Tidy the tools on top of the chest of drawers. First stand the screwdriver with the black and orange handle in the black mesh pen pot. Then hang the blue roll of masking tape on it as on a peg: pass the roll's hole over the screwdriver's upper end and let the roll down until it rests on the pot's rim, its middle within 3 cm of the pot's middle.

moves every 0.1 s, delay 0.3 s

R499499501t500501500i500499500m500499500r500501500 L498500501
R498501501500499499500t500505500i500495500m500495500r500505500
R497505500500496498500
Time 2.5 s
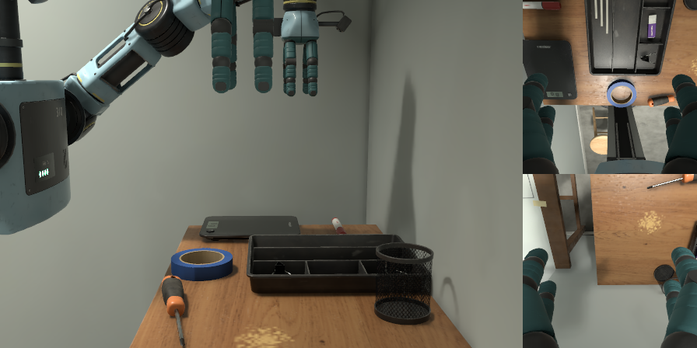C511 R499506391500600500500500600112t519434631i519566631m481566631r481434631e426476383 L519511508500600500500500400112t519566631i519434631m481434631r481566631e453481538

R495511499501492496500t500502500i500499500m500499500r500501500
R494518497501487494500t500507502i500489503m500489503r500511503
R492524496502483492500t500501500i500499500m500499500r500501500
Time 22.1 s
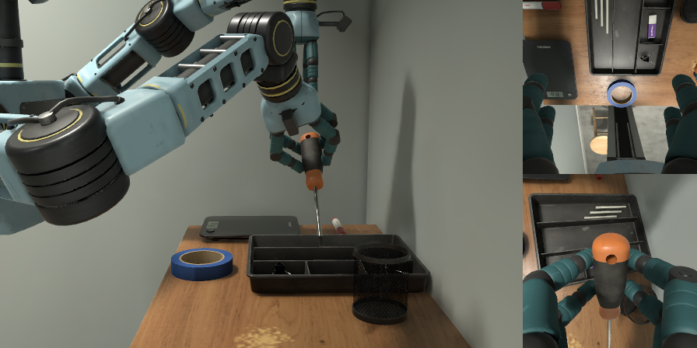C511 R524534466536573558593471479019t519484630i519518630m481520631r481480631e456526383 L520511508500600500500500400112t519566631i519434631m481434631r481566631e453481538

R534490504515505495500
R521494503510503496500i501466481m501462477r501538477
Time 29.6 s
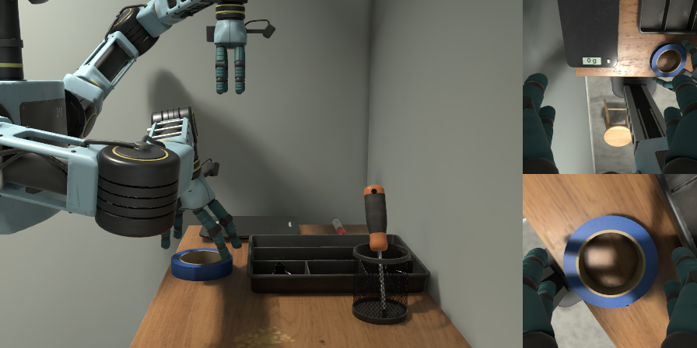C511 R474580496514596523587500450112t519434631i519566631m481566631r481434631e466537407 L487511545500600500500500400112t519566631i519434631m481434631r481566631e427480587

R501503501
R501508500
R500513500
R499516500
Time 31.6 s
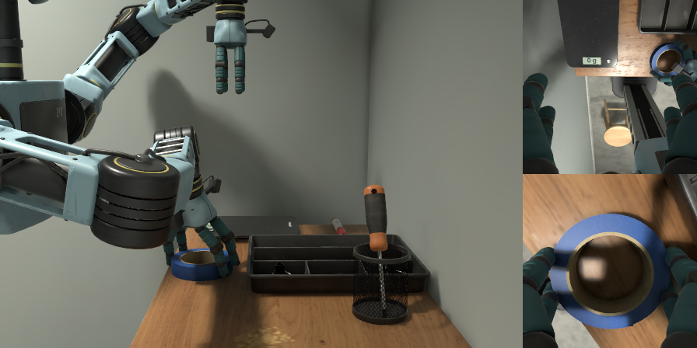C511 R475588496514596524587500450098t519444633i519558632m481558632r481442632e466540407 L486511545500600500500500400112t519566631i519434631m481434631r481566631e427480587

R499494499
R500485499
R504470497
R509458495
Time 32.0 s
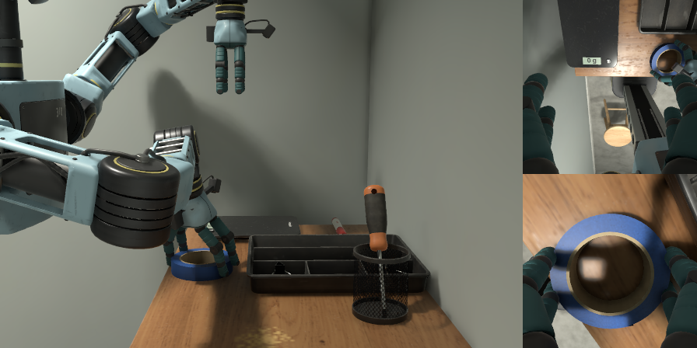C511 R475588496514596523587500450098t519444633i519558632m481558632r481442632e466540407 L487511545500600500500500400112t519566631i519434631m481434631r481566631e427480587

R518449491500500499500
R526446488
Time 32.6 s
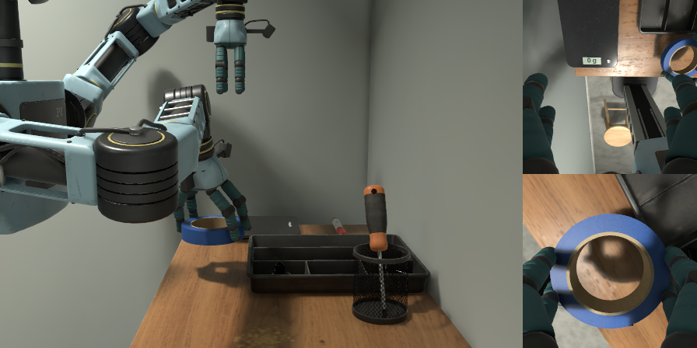C511 R482569493514596524587499450098t519444633i519558632m481558632r481442632e467533406 L486511545500600500500500400112t519566631i519434631m481434631r481566631e427480587

R541453480500500498500
R543455479500500498500
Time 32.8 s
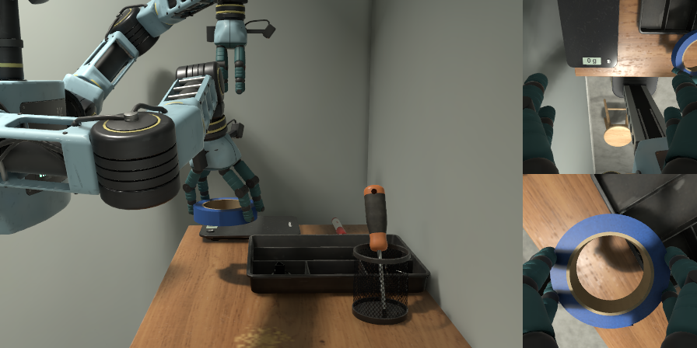C511 R488560491515596524587499450098t519444633i519558632m481558632r481442632e467528405 L487511545500600500500500400112t519566631i519434631m481434631r481566631e427480587

R546460478500500497500
R548466476
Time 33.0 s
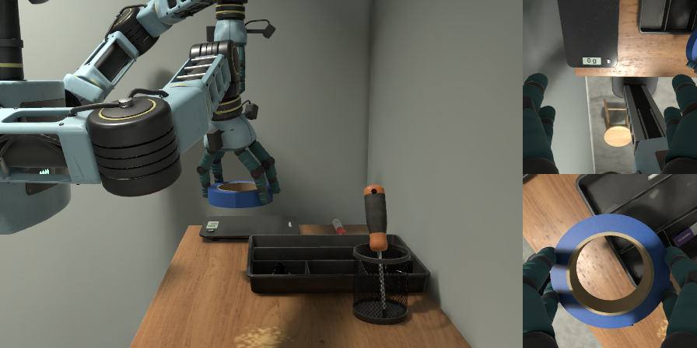C511 R495551488516596524587498450098t519444633i519558632m481558632r481442632e467524405 L487511545500600500500500400112t519566631i519434631m481434631r481566631e427480587

R552476475500501497500
R555484474500501497500
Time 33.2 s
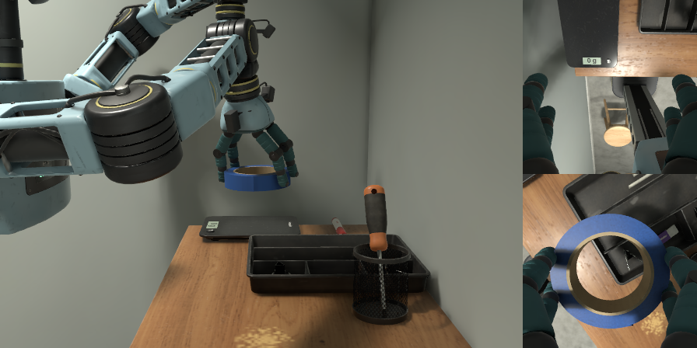C511 R502544484516596524587498451098t519444633i519558632m481558632r481442632e467521405 L487511545500600500500500400112t519566631i519434631m481434631r481566631e427480587

R557492473
R558497472500500496500
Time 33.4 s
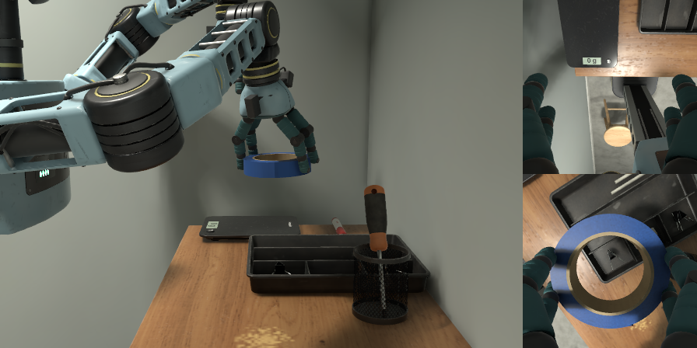C511 R511538480517596524587497451098t519444633i519558632m481558632r481442632e467517406 L487511545500600500500500400112t519566631i519434631m481434631r481566631e427480587

R556499473
R552500475499500496500
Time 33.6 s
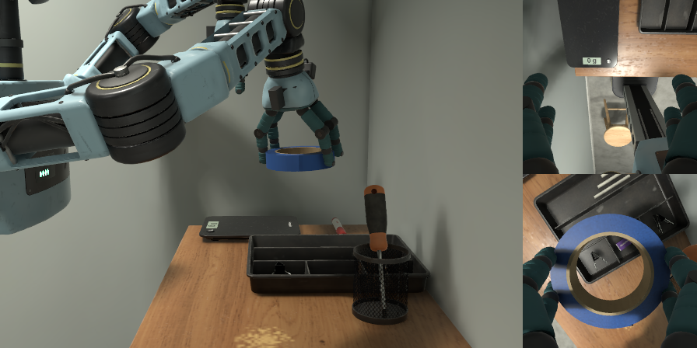C511 R520536476518595524587496450098t519444633i519558632m481558632r481442632e467515408 L487511545500600500500500400112t519566631i519434631m481434631r481566631e427480587

R542500479
R529500485499501497500
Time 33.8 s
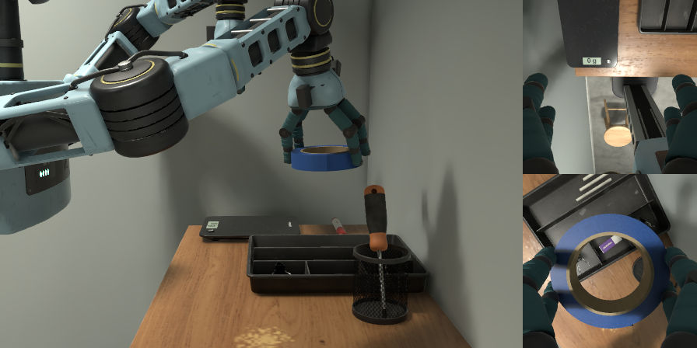C511 R530535472519595525587496451098t519444633i519558632m481558632r481442632e467514410 L487511545500600500500500400112t519566631i519434631m481434631r481566631e427480587

R516500491
hold
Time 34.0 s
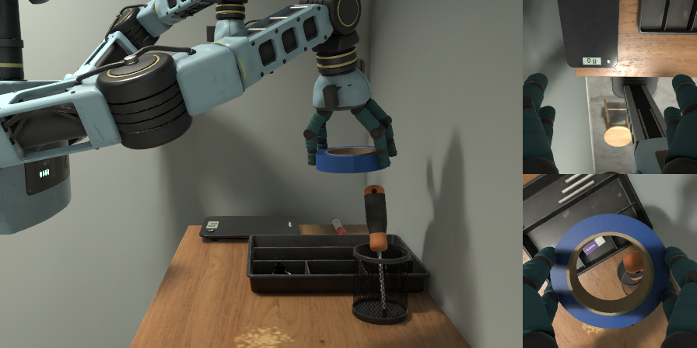C511 R539535468520595525587495451098t519444633i519558632m481558632r481442632e468512415 L487511545500600500500500400112t519566631i519434631m481434631r481566631e427480587

hold
hold
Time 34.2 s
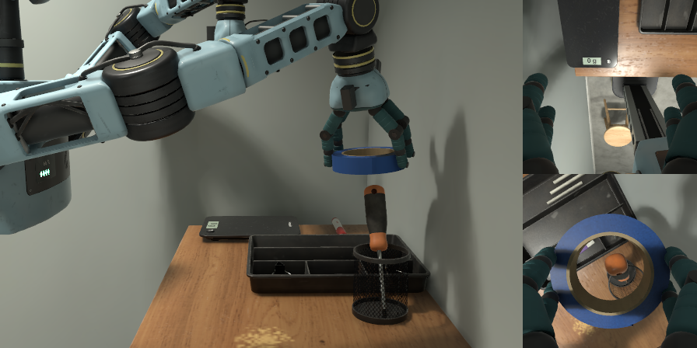C511 R544535466520595524587494451098t519444633i519558632m481558632r481442632e468510420 L487511545500600500500500400112t519566631i519434631m481434631r481566631e427480587

hold
hold
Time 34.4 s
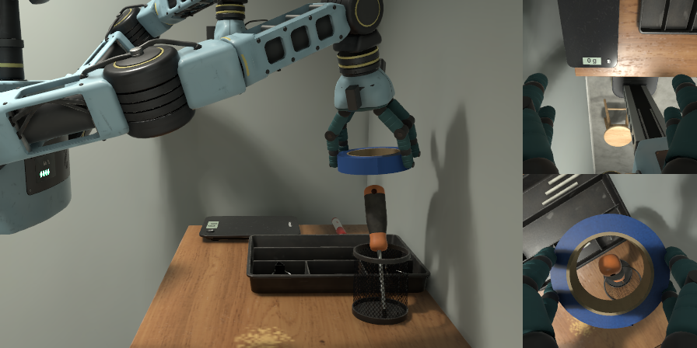C511 R545535465521595524587493450098t519444633i519558632m481558632r481442632e468510421 L487511545500600500500500400112t519566631i519434631m481434631r481566631e427480587

hold
hold
hold
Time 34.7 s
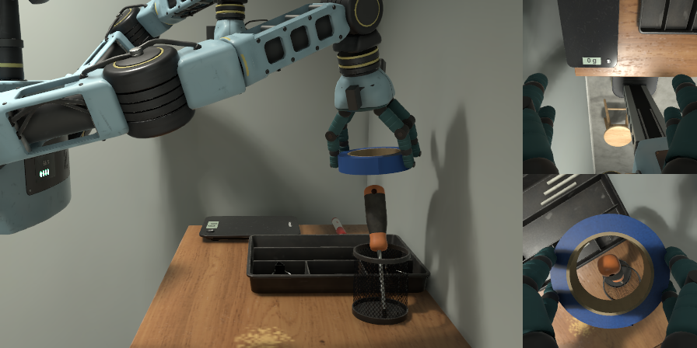C511 R546536465522595524586492450098t519444633i519558632m481558632r481442632e468510421 L487511545500600500500500400112t519566631i519434631m481434631r481566631e427480587

hold
R497505499
R498511499
R498521498501500501500t499514502i501474503m501473503r501527503
R499529496501500502500
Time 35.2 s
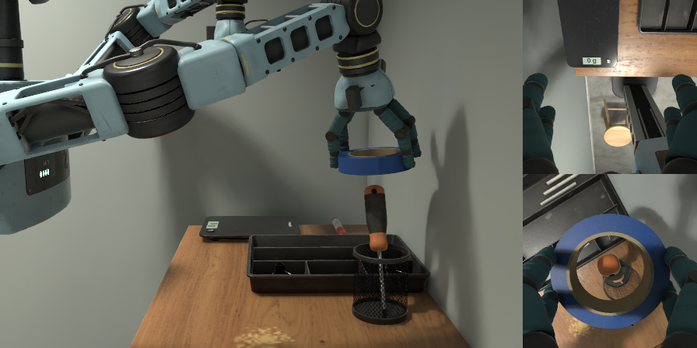C511 R546536465522595524586492450098t519444633i519558632m481558632r481442632e468510421 L487511545500600500500500400112t519566631i519434631m481434631r481566631e427480587

R499535492501500503500
R498536488500500504500
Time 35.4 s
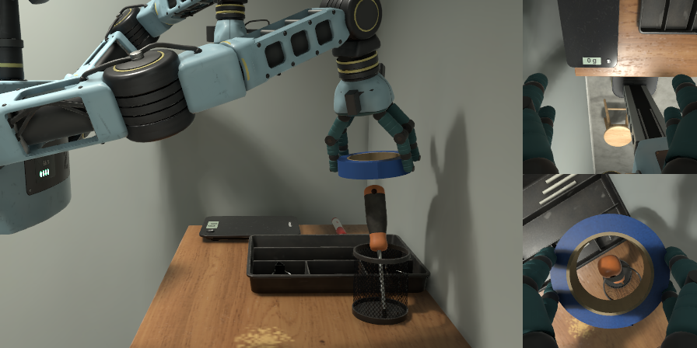C511 R546538465522595524586492450098t519444633i519558632m481558632r481442632e468511420 L487511545500600500500500400112t519566631i519434631m481434631r481566631e427480587

R498534483500500504500
R498532481499500504500
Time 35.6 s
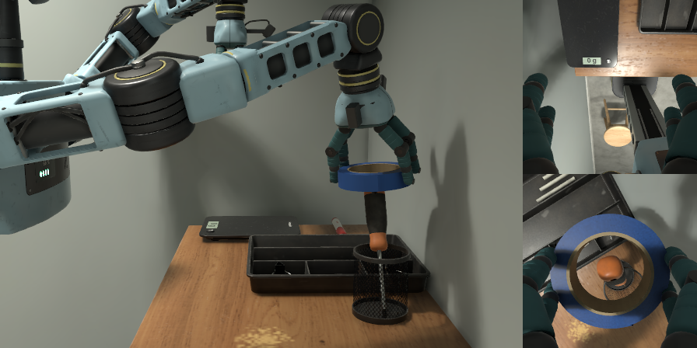C511 R546543465521595524586494450098t519444633i519558632m481558632r481442632e469513419 L487511545500600500500500400112t519566631i519434631m481434631r481566631e427480587

R499528478499500504500
R499523478
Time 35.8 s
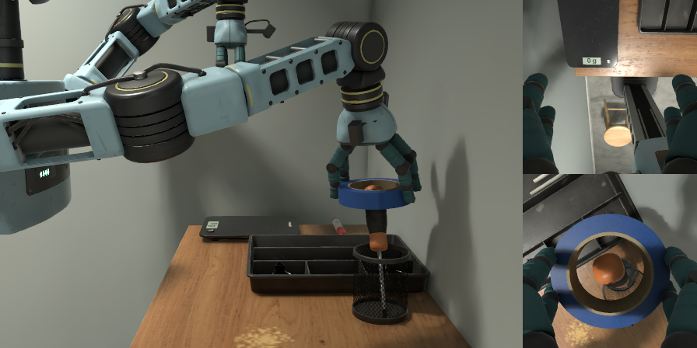C511 R546550462518595524587496450098t519444633i519558632m481558632r481442632e469517417 L487511545500600500500500400112t519566631i519434631m481434631r481566631e427480587

R498517478500500502500
R498510478
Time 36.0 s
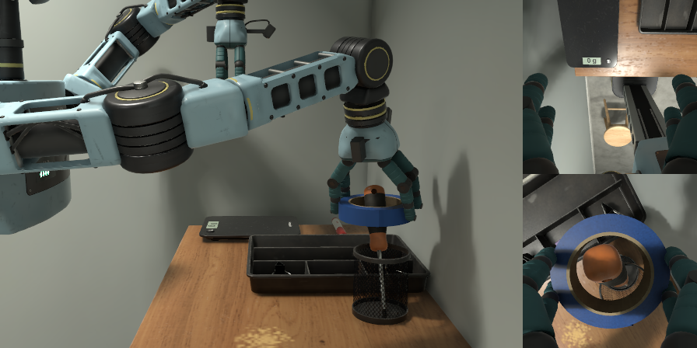C511 R546555459516596524587498450098t519444633i519558632m481558632r481442632e469519415 L487511545500600500500500400112t519566631i519434631m481434631r481566631e427480587

R498506478
R498504480
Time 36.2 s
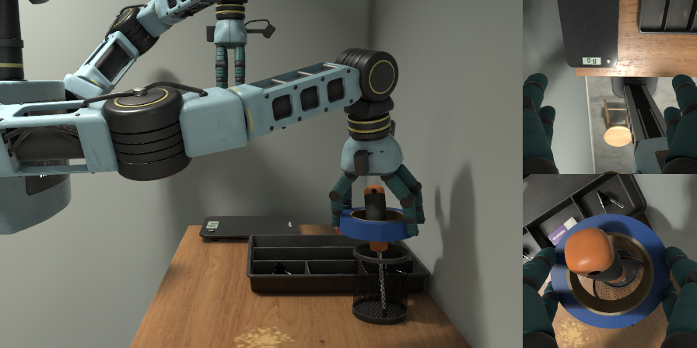C511 R546559456515596523587499450098t519444633i519558632m481558632r481442632e469521413 L487511545500600500500500400112t519566631i519434631m481434631r481566631e427480587

R498504484
R498504489
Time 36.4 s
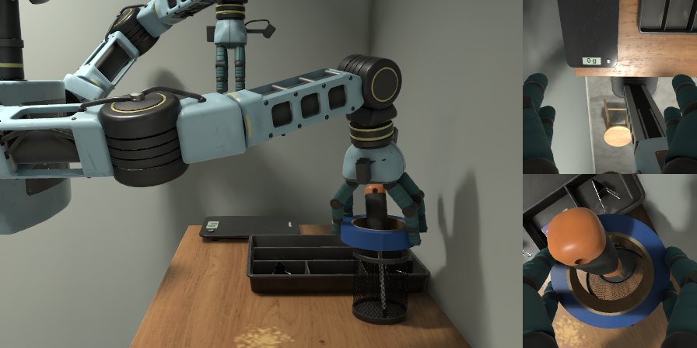C511 R546561452514596524587500450098t519444633i519558632m481558632r481442632e468523411 L487511545500600500500500400112t519566631i519434631m481434631r481566631e427480587

R498504493
hold
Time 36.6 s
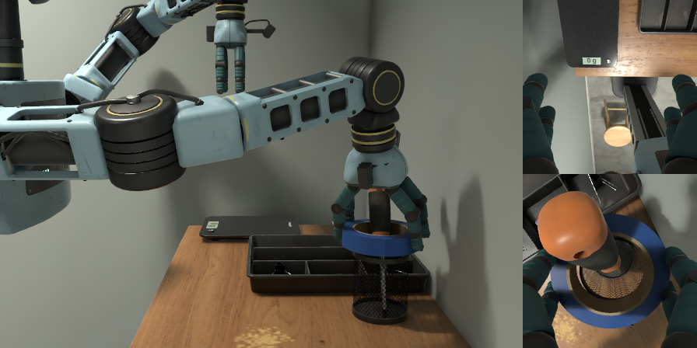C511 R546562449514596524587500450098t519444633i519558632m481558632r481442632e468523408 L487511545500600500500500400112t519566631i519434631m481434631r481566631e427480587

hold
R499500500
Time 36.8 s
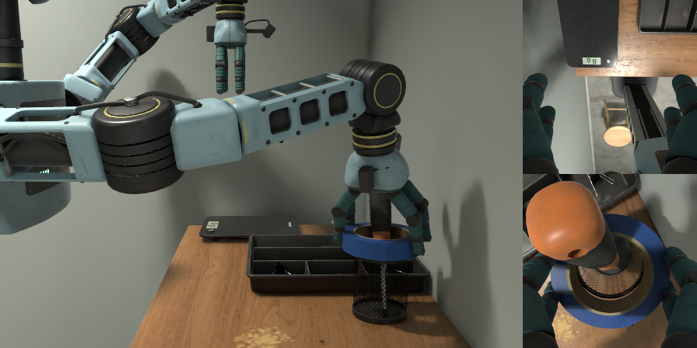C511 R546562447514596524587500450098t519444633i519558632m481558632r481442632e467524407 L487511545500600500500500400112t519566631i519434631m481434631r481566631e427480587

hold
hold
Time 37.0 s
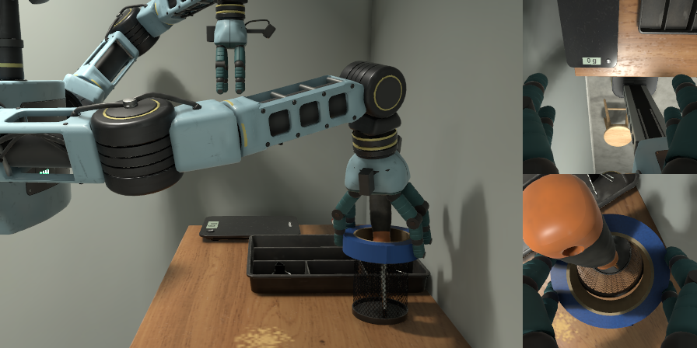C511 R546563447514596524587500450098t519444633i519558632m481558632r481442632e467524406 L487511545500600500500500400112t519566631i519434631m481434631r481566631e427480587

hold
Rt499507501i500487502m500486502r500514502
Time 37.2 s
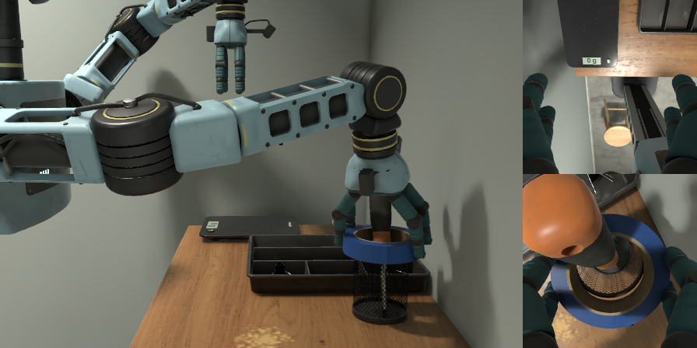C511 R546563447514596524587500450098t519444633i519558632m481558632r481442632e467524406 L487511545500600500500500400112t519566631i519434631m481434631r481566631e427480587

Rt500499500i500499500m500499500r500499500
Rt500498500i500502500m500502500r500498500
Rt500496501i500504501m500504501r500496501
Ri500503501m500503501
hold
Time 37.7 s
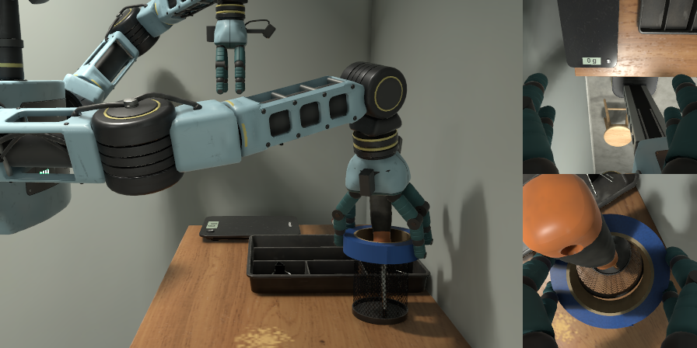C511 R546563447514596524587500450102t519442632i519560632m481560632r481440632e467524407 L487511545500600500500500400112t519566631i519434631m481434631r481566631e427480587

hold
hold
R498498499r500501500
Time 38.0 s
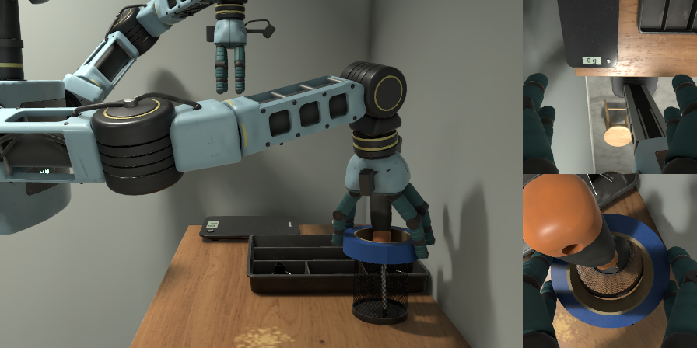C511 R546563447514596524587500450107t519439633i519562633m481562632r481437632e467524407 L487511545500600500500500400112t519566631i519434631m481434631r481566631e427480587

R498495499
R498489499
R498481500
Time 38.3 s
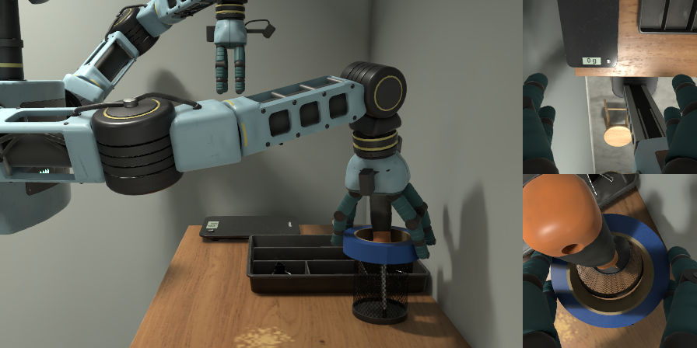C511 R546563447514596524587500450108t519439633i519563633m481563633r481436633e467524407 L487511545500600500500500400112t519566631i519434631m481434631r481566631e427480587

R495471500500500498500t500497499i500502499m500502499r500498499
R491461499501500495500t500496499r500497499
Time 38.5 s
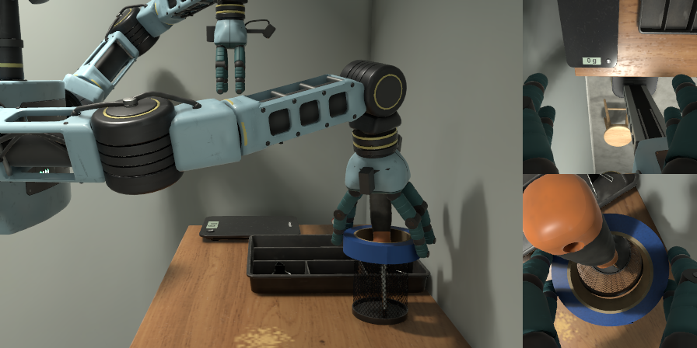C511 R546562446514596523587500450108t519439633i519563633m481563633r481437633e467524407 L487511545500600500500500400112t519566631i519434631m481434631r481566631e427480587

R484454497501500492500t500496498i500503499m500503499
R476450496502500490500i500502499m500502499r500498499
